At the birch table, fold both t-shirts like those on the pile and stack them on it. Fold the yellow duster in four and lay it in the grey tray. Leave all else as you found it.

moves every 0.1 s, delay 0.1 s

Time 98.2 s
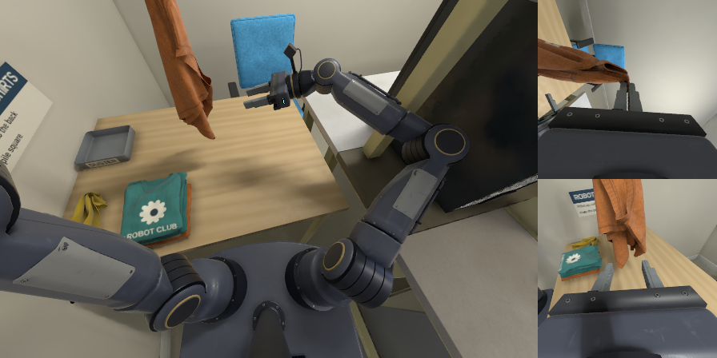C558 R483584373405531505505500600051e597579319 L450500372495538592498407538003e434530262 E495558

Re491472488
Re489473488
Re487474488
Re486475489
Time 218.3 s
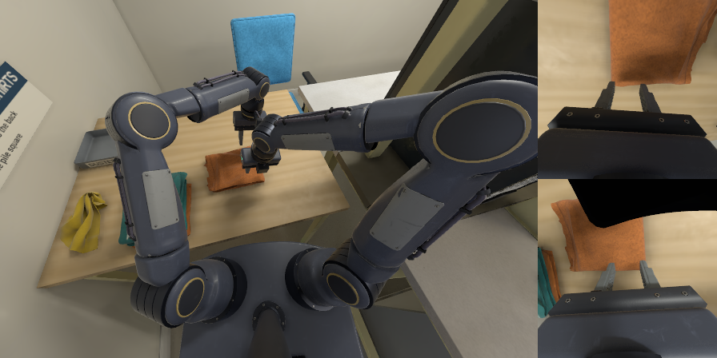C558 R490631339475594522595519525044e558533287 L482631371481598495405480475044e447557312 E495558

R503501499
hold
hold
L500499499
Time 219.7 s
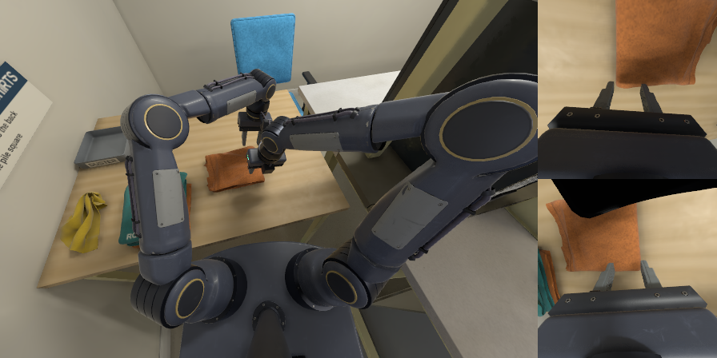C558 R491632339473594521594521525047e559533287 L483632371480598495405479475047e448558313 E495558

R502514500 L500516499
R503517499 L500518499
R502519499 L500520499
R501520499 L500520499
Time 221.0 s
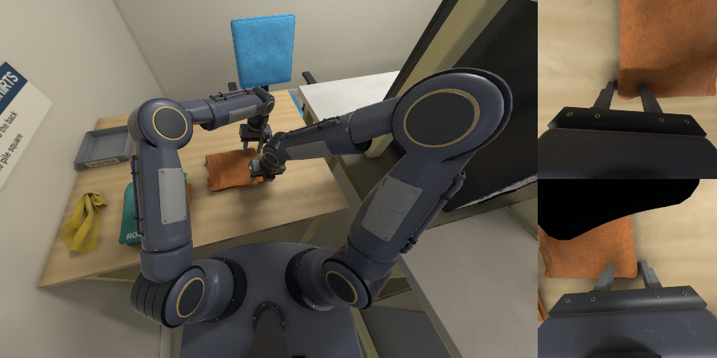C558 R492644340474594521595521525047e554535293 L482644371481598495405480475048e447561316 E495558

R493501498 L493502497
R495500498500500500490 L495501498500500501490
R497500498 L497500498500500500494
R497500498500500500493 L497501498500500500490
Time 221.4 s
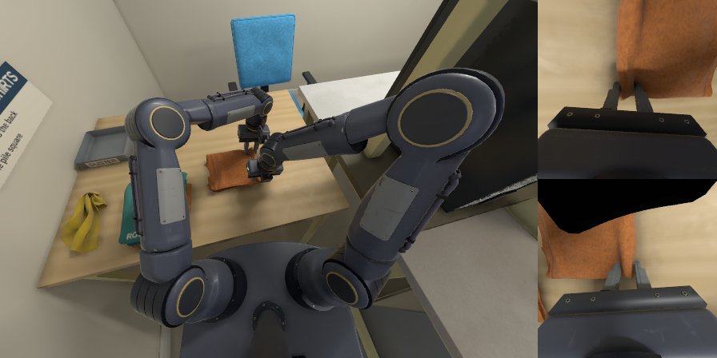C558 R490644339474594521595521525025e553535294 L481645371480598495406479475027e447561316 E495558

L496501498
R497500498500500500495 L496501498500500500496
R497500498
R497501498500500500493 L497502499500500500493
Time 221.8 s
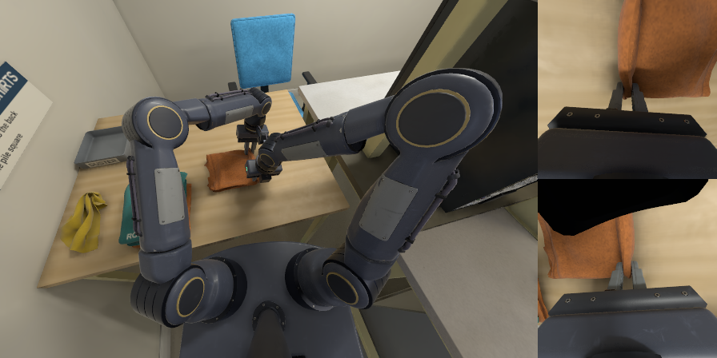C558 R489644339474594522595521525014e552535294 L480644370480598494406479475015e446560315 E495558

R496501498500500500493 L495502498500500500493
R496501498 L494503498500500500495
R497501498 L495503498
hold
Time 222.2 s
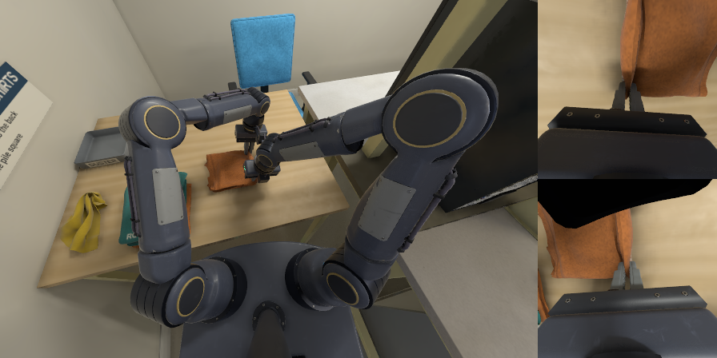C558 R488644339473594522595521525008e551535294 L478644370480598495406479475007e445560315 E495558

hold
R499501498
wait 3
R499492498 L497495498500500500500
R498482498500499499500 L496485498500500499500
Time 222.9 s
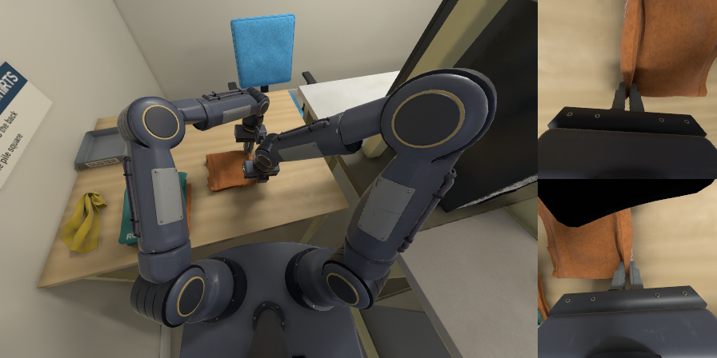C558 R487644338473594522595521525008e550535294 L478644370480598495406479475007e445560315 E495558

R495471497500499498500 L494472497
R492464497501500498500 L493463497501500498500
R490461496501500497500 L491460496501500497500
R489461496501500496500 L488461496501500496500
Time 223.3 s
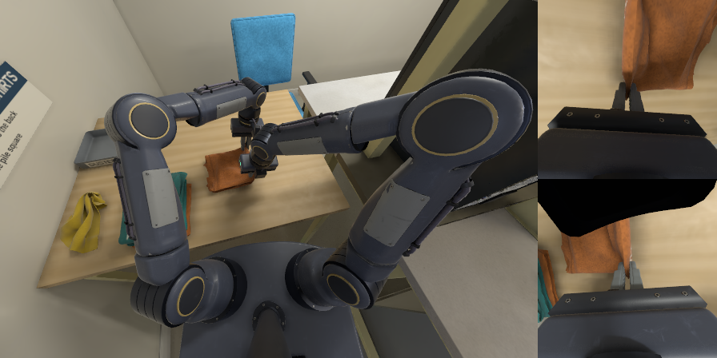C558 R485634338475594522595519525008e554533289 L476634369481598495405481475007e442555311 E495558

R484463495501500495500 L485463496501500495500
R481466493502500493500 L482466495502500493500
R478469493502500492500 L479468494502500493500
R477470493502500492500 L477469493502500493500
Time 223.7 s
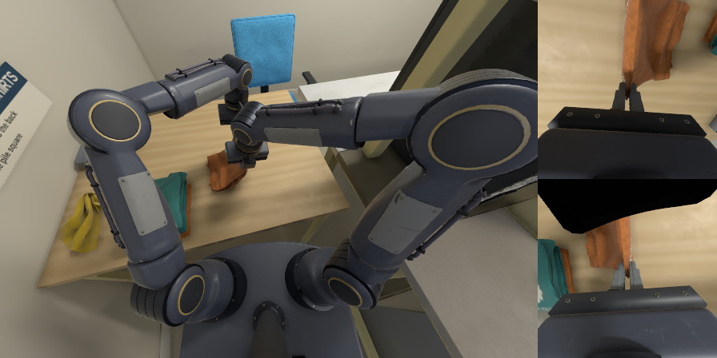C558 R479619336482595524596512526008e552532285 L470619368489599497404488474007e435549304 E495558

R478470494502500493500 L477469493502500493500
R479468493502499493500 L477469493502499492500
R480467494502498492500 L479467493502498492500
R481467494503496492500 L480466494502496492500
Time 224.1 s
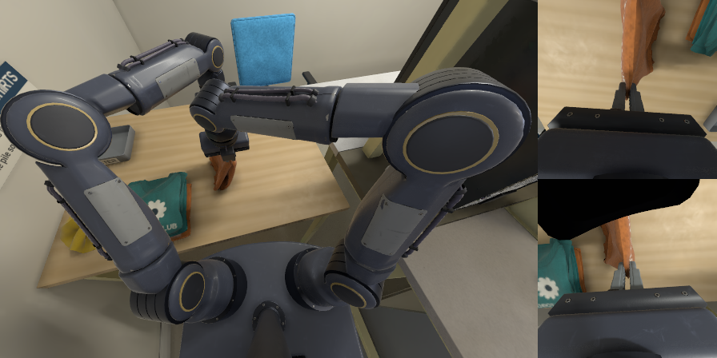C558 R471606334492596526596501526008e544532285 L461607365499600500403499474007e427545295 E495558

R482467495503496492500 L480466494503496492500
R484467495503495492500 L480467494503495492500
R488469496503494492500 L480468493503494492500
R491471497503492492500 L481471493503492492500
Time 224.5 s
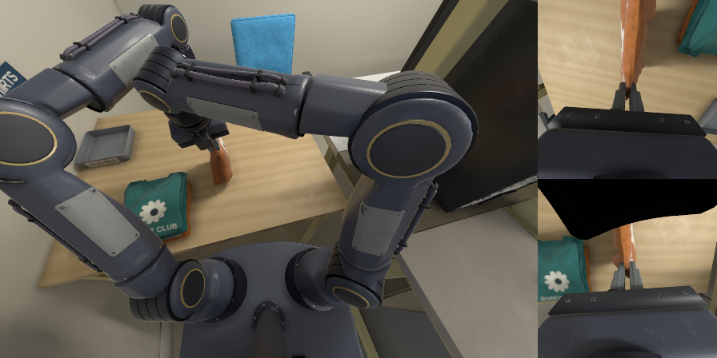C558 R463592332502595530594489532008e535533285 L452593363511599504406511469007e422541286 E495558

R494474498503489493500 L482474493503489493500
R496476500504486494500 L482475493503486494500
R498478501504485495500 L483477493503484495500
R498478502504484495500 L483478492503484495500
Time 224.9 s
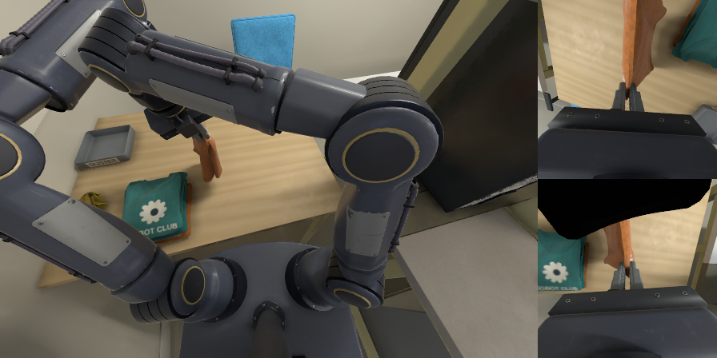C558 R460580331506593536585476547008e529534284 L443581360520597512415523453007e418538276 E495558

R497481502503484495500 L483481492503485495500
R497484503503485495500 L482484492504485495500
R496488503504485496500 L482488491504484495500
R495491503504484496500 L481491490504484496500
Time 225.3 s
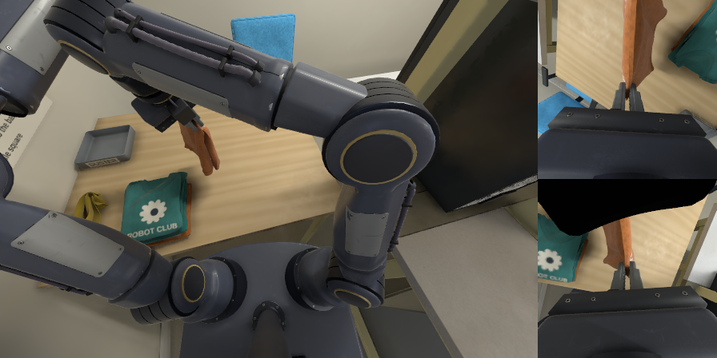C558 R458574333505592540573470561008e528534284 L437574357523595520427531439007e417537269 E495558

R493493503504484497500 L480493489503484497500
R491494504504484498500 L478494489503484498500
R488495503504484498500 L478494488504484498500
R487495503504484498500 L478495487504484498500
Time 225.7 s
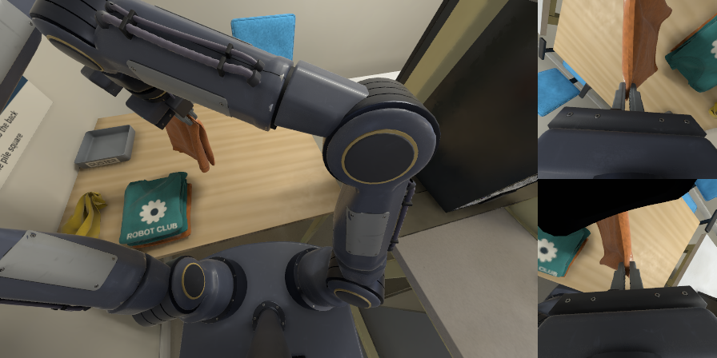C558 R455571334499589545556463574008e528534284 L428571353522593530444537426007e417534259 E495558

R485496503504484498500 L477496486503483498500
R483497504504484498500 L476496487503483498500
R482497504504484498500 L476497488504484499500
R481497505504484499500 L476497487504484499500
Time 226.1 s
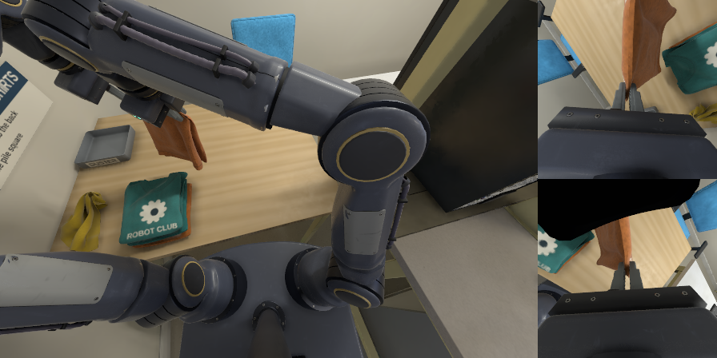C558 R447569336490586549534456583008e526536286 L417570348516590541466543416007e420533247 E495558

R481498505503484499500 L476498487503484499500
R480499505503484500500 L475499488502484499500
R478500506502483500500 L473500488502483500500
R476501506502483500500 L473500488502483500500
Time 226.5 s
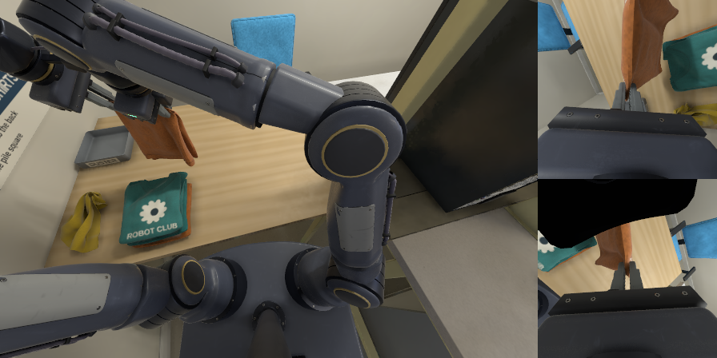C558 R440569338481585550516453587008e524537288 L407569344508588547484547413007e423532242 E495558

R473501506502483500500 L473500488502483500500
R471501506502484501500 L473501488502483500500
R470502507502484501500 L472502488502483500500
R469502507502484501500 L472502489502484501500
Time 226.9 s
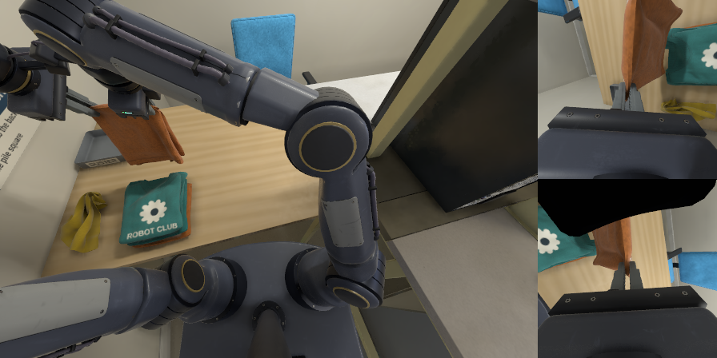C558 R427570342468583545493450587007e516543293 L394570338495587550508550414007e426532237 E495558

R474502506502487500500 L477502490501487501500
R482501504501491500500 L485501493501491500500
R491500501501495501500 L493500496501495500500
L498499498500498500500
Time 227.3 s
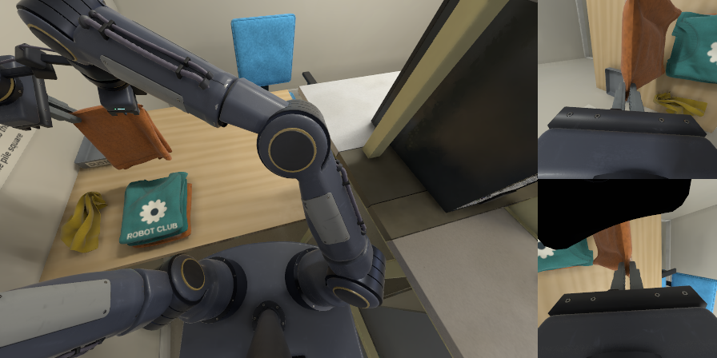C558 R417571344462583541479449583007e510548295 L386571335487586550521551417007e427532236 E495558

hold
hold
hold
hold
